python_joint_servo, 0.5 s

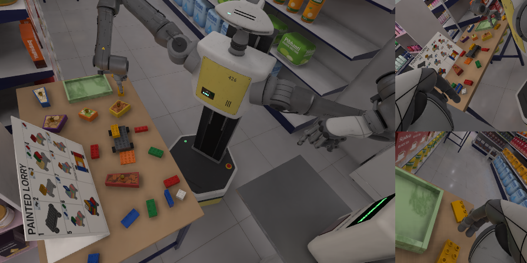R joints 56 117 -93 134 -104 87 -10, 189 -527 56, 0 0 -100, -72 -69 0, 81, tips 11 2 134, 26 99 136, 6 100 135, -10 43 71. L joints -35 86 88 131 145 -94 -16, 271 397 379, 0 1 -100, -42 91 1, 55, tips 11 -2 134, 16 -100 136, 7 -47 80, -11 -44 71. Torso joints 614. Base. Camera 839 191 867, -60 -20 -77, -49 85 16
right.servo_j([0.985, 2.036, -1.628, 2.346, -1.822, 1.516, -0.167])
right.gripper.move(0.081)
right.move_thumb(0.011, 0.002, 0.134)
right.move_index(0.026, 0.099, 0.136)
right.move_middle(0.006, 0.100, 0.135)
right.move_ring(-0.010, 0.043, 0.071)
left.servo_j([-0.609, 1.509, 1.541, 2.280, 2.532, -1.634, -0.279])
left.gripper.move(0.055)
left.move_thumb(0.011, -0.002, 0.134)
left.move_index(0.016, -0.100, 0.136)
left.move_middle(0.007, -0.047, 0.080)
left.move_ring(-0.011, -0.044, 0.071)
torso.move(0.614)
base.move(0.000, 0.000, 0.000)

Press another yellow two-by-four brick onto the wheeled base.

right.servo_j([0.967, 2.016, -1.640, 2.339, -1.845, 1.495, -0.154])
right.gripper.move(0.077)
right.move_thumb(0.011, 0.006, 0.134)
right.move_index(0.026, 0.097, 0.136)
right.move_middle(0.006, 0.097, 0.135)
right.move_ring(-0.010, 0.043, 0.072)
left.move_thumb(0.010, -0.003, 0.134)
left.move_ring(-0.011, -0.044, 0.070)
